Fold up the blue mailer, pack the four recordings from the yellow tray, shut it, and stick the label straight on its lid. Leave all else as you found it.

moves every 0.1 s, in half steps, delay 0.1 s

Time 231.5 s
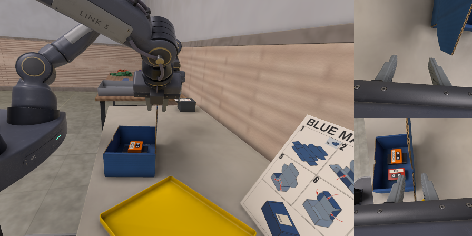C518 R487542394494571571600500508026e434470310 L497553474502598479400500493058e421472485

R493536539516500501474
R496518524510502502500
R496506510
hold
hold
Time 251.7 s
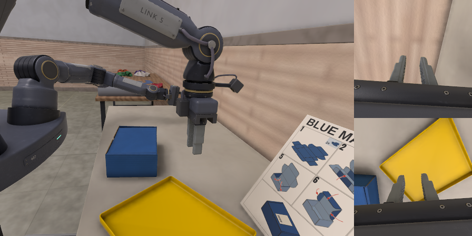C518 R516554356501600499519499402030e442471340 L525563539596512523488599498026e393535523

R527492474502518500500
hold
R498498500500500500500
hold
L498498498
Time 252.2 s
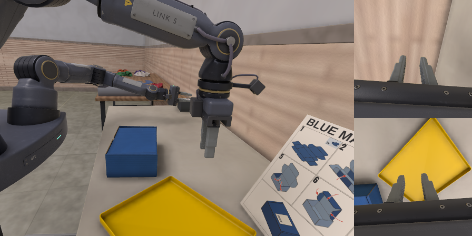C518 R520553353500600500511500401030e445474340 L525563539596512523488599497026e393535523

hold
B497505500
B492514499
B486526498
B480535497
B475544496
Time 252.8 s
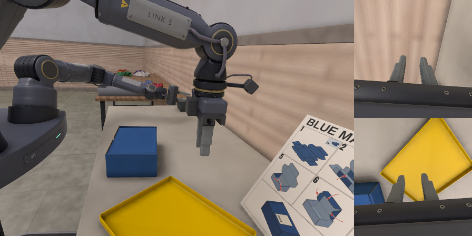C518 R515553359500600500511500401030e438474348 L522563544597512523488599498026e387535532

B472550495
B470554495
B468557495
B468558495
B468558495
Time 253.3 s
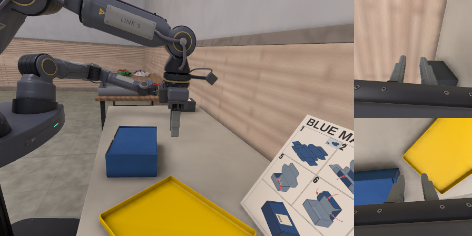C518 R497553383500600500509500400030e420474375 L507563569597512521488599498026e372535559

B470553496
B473548496
B476542496
B482533497
B487523499
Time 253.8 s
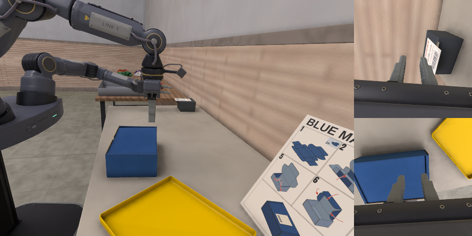C518 R482553405500600499508499400030e406474394 L494563590597512520488599498026e361535579

B492514499
hold
hold
hold
hold
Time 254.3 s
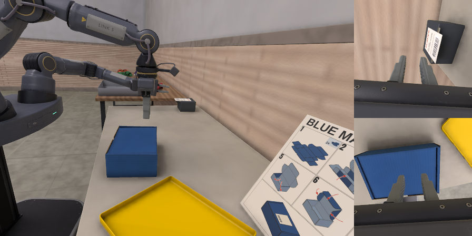C518 R478553410500600500507500400030e402474400 L491563595597512519488599498026e358535585

hold
L502514498
R499500496 L509532495500502500500
L515552496
L518558499500502498500
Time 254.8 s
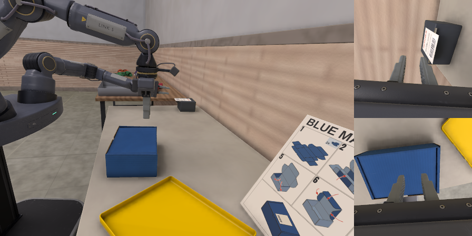C518 R478553410500600500507500400030e402474400 L492568596597512519488599498026e359543583

L520550499
L522540502
L528518505500500500500
L534508504
L536500504
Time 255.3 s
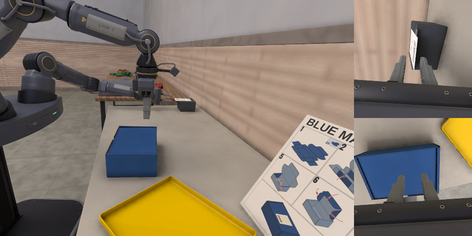C518 R478553410500600500507500400030e402474400 L499579597598512518488599498026e366561573

L532500503
L520500501
hold
hold
L496494499500500500474
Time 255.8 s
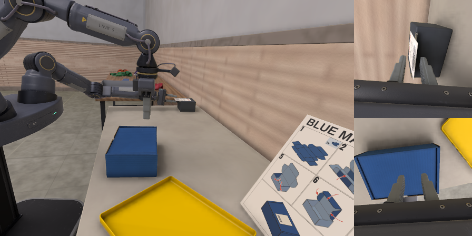C518 R478553410500600500507500400030e402474400 L505580597598512518488599498026e372566567

hold
L498496498
hold
L498496498
hold
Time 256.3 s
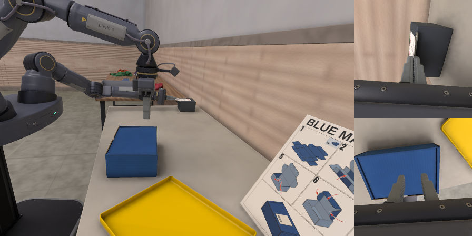C518 R478553410500600500507500400030e402474400 L505579597598512517488599498000e372566567

hold
hold
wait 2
L498494498
hold
hold
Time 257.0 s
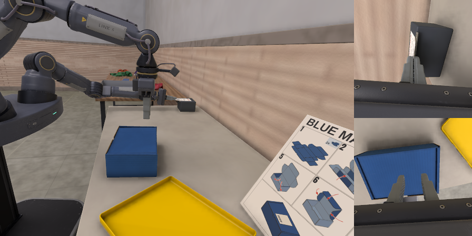C518 R478553410500600500507500400030e402474400 L505579597598512517488599498000e372565568

hold
L501482496
L501466496
L499444496
L493432495
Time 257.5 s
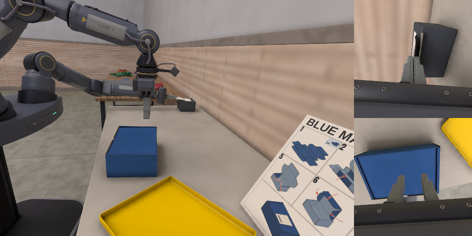C518 R478553410500600500507500400030e402474400 L506575597598512517488599498000e371556573

L488434490
L485442481e493414527
L484456461500502500500e495424517
L480472438e498426512
L476482413
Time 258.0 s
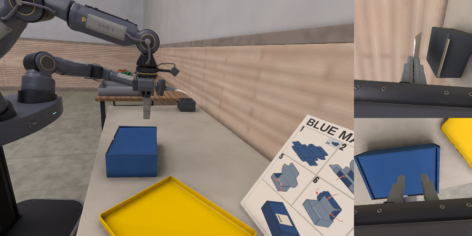C518 R478553410500600500507500400030e402474400 L502561591598512517488599498000e369531581

L473488398500502500500
L472490392500504500500e505454497
L471492387500504500500e509464493
L470494389e518474489
L471498387500502500500e527482484
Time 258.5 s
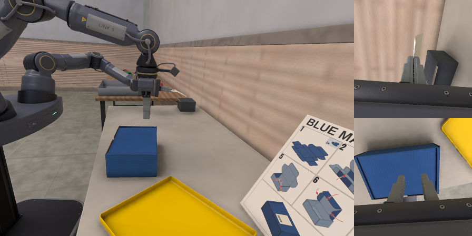C518 R478553410500600500507500400030e402474400 L495559564598512515488599498000e371518580

L472498390500504500500e529490483
L473498388e532498481
L473502388e546490469
L473502388500502500500e553482462
L471498387e553492460
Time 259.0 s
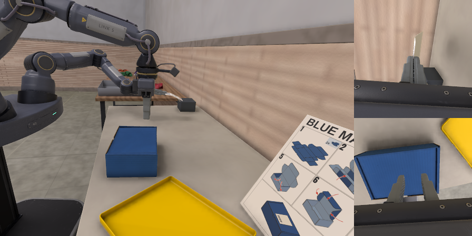C518 R478553410500600500507500400030e402474400 L487559536598512513488599498000e381514574

L469500387500502500500e559494451
L470500389500502500500e560490445
L472496392e559498443
L470496389500502500500e557508441
L470494389e559496429
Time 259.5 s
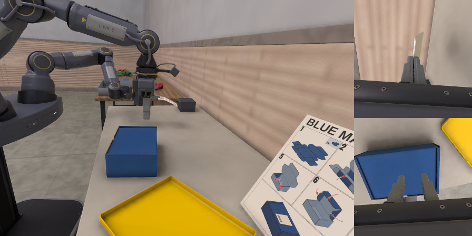C518 R478553410500600500507500400030e402474400 L480559506599512512488599498000e395513560

L472494392e558496423
L471494387500502500500e555508418
L470496391e550504411
L470496391e548496401
L470496389e542506398
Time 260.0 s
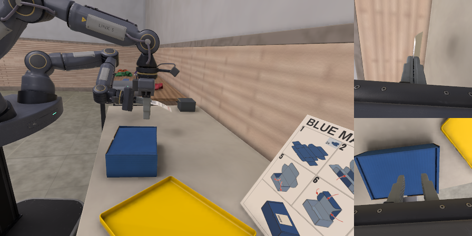C518 R478553410500600500507500400030e402474400 L472558477599512510488599499000e409513536

L470500393e533502392
L470504389500502500500e526500385
L472504392e517496387
L470510391e510500382
L470512393e502510385
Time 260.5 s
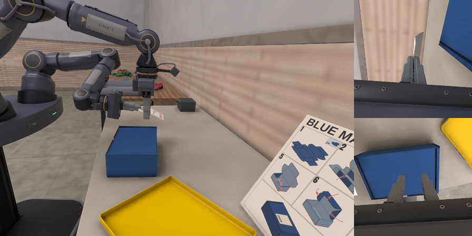C518 R478553410500600500507500400030e402474400 L464559448599512510488599499000e415513506

L472512394e492504383
L471514398e484504390
L474510412e484516414
L479508431
L490504464
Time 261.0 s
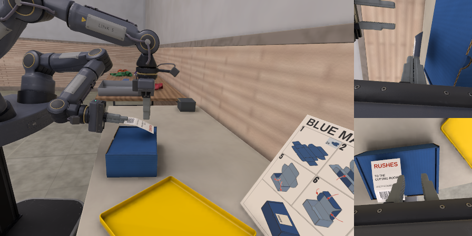C518 R478553410500600500507500400030e402474400 L457563422599512510488599499000e411516481

L496500489
hold
hold
hold
hold
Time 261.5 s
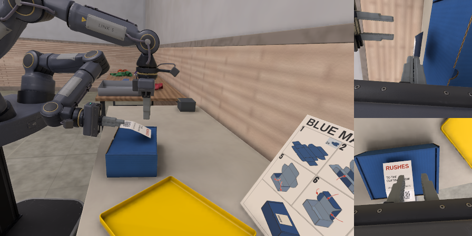C518 R478553410500600500507500400030e402474400 L456563419599512510488599499000e411516479

L497500506
hold
L499498504
hold
hold
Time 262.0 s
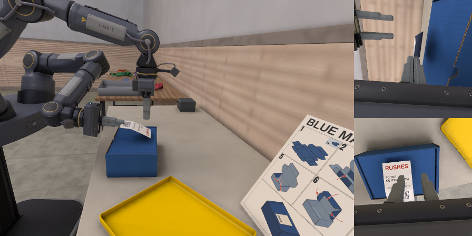C518 R478553410500600500507500400030e402474400 L456563419599512510488599499000e411516480

R496510513 L498510502
R494522523 L498520502
R492534535500498500500 L497526504
R493540539500496500500 L497526504
R494544537 L497526504
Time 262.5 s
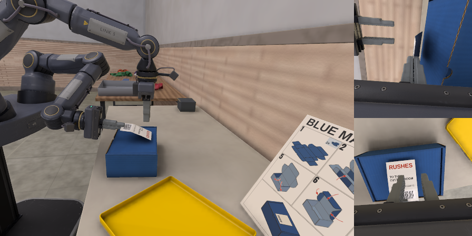C518 R477559415500600500508500400030e404476403 L456568419599512510488599499000e411519479

R495546532 L498522502
R494546523 L498514502
R496544513 L498504502
R497544506
R498540502
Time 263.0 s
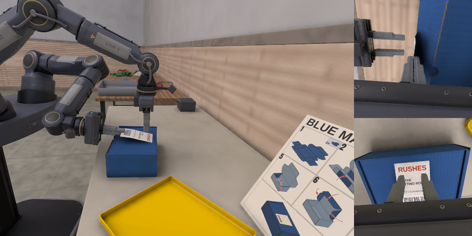C518 R476570421500600500509500400030e406479406 L456572420599512510488599499000e411521478

R498532502
R498524502
R498520502
R498518500500498500500
R498520500
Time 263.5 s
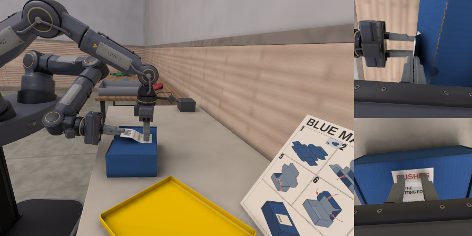C518 R476578421500600500509500400030e408483406 L457572420599512510488599499000e411521478

hold
hold
L500500502500500500500
hold
hold
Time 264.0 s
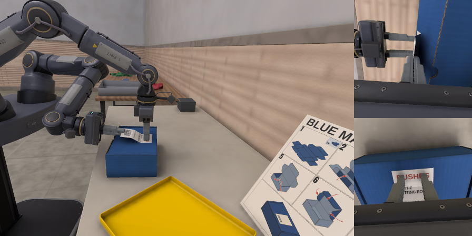C518 R477578421501600500510500400030e408483406 L457572420599513509487599499000e411522478

hold
L500498502500500500514
hold
R496518499500500502500
hold
hold
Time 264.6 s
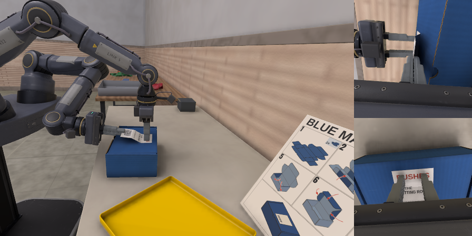C518 R477578421501600500509500400030e408483406 L456572420599513509487599499008e411522478

L500498502
L490496500
L470492497500500498500
L456490496
L453488500e493482483
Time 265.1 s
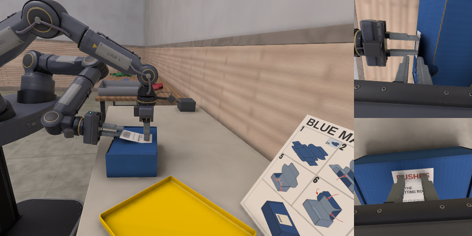C518 R477578421501600500509500400030e408483406 L453571419599512509488599499014e410521477

L459484513e492462486
L466472535e492440497
L474460554e492416513
L482448572e486398522
L484440579e475386526
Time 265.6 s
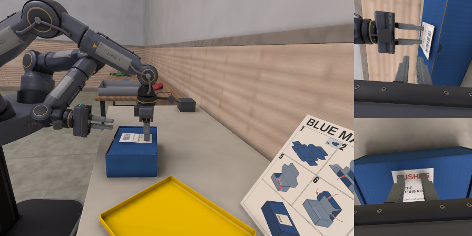C518 R477578421501600500509500400030e408483406 L444564428599512509488599499014e408503477

L492434580e465382528
L497432579e468396545
L499430579
L499436575
L500446559
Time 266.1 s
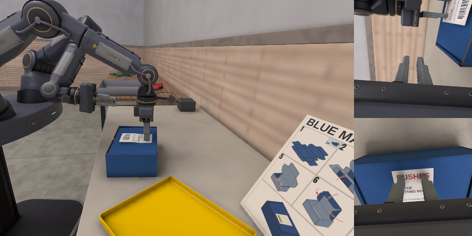C518 R477578421501600500509500400030e408483406 L442547448599512509488599499014e401478491

L501458543
L499480520
L499494506
hold
hold
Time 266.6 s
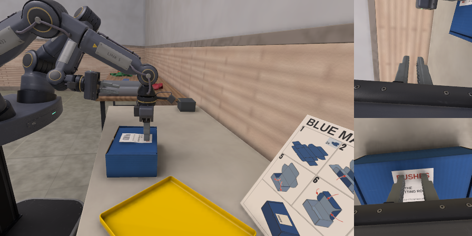C518 R477578421501600500509500400030e408483406 L443540456599512509488599499014e398472497

L498500500
hold
L498500498
L498502498
hold
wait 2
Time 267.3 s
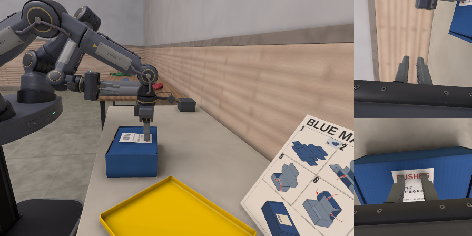C518 R477578421501600500510500400030e408483406 L443541456599512509488599499014e398473497

R496502499
R492486499
R482480499
R468480499
R454490496
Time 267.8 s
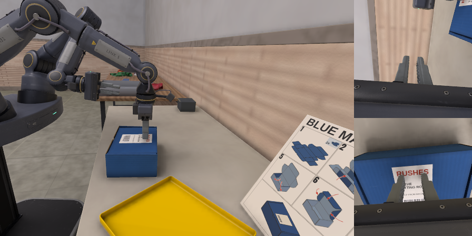C518 R474575421500600500509500400030e406479405 L443541456599512509488599499014e398472497

R450500495
R462510497
R480518499
R492524499
R496526499
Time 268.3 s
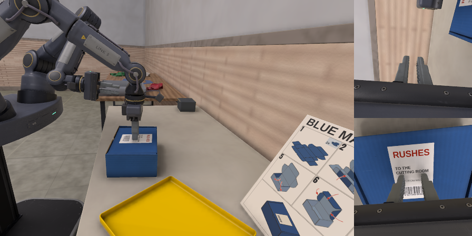C518 R466578420500600500510500400030e403475404 L443541456599512509488599499014e398472497

R498520500
L500500500
hold
hold
R496502499
R494486499
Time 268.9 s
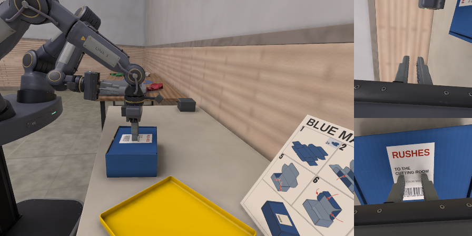C518 R466578420501600500510500400030e403475404 L443541456599512509488599499014e398473497

R484480497
R472480497
R456492496
R452500496
R462508497
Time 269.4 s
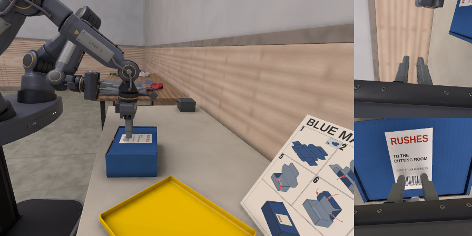C518 R458575419500600500510500400030e398469402 L443541455599512509488599499014e398472497

R480516499
R494524501
R498526502
R498520502
hold
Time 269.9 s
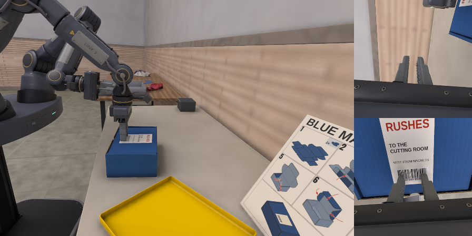C518 R456578419501600500510500400030e398469402 L442541455599512509488599499014e398472497

hold
R498502502
R498484500
R498456500
R496432497
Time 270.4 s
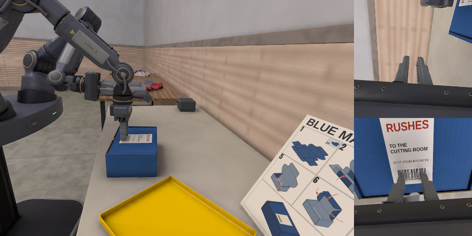C518 R456575419500600500510500400030e397467402 L443541456599512510488599499014e398473497

R502420488
R508418477
R511416469
R510416465
R507426469
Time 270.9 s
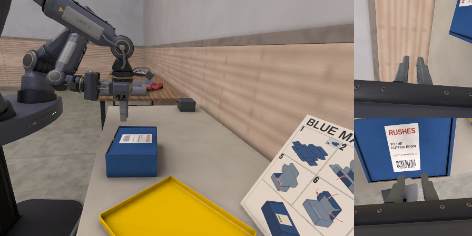C518 R458553413500600500510500400030e389460397 L443541455599512509488599499014e398472497

R506446477
R504470489
hold
R498498502
hold
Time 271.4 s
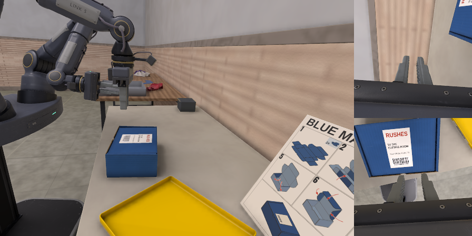C518 R459546409500600500510500400030e387459396 L443541455599512509488599499014e398472497

hold
hold
hold
hold
hold
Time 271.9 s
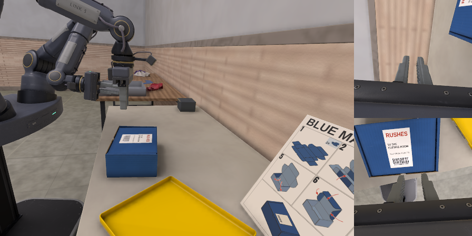C518 R459546409500600500510500400030e387459396 L443541455599512509488599499014e398472497

hold
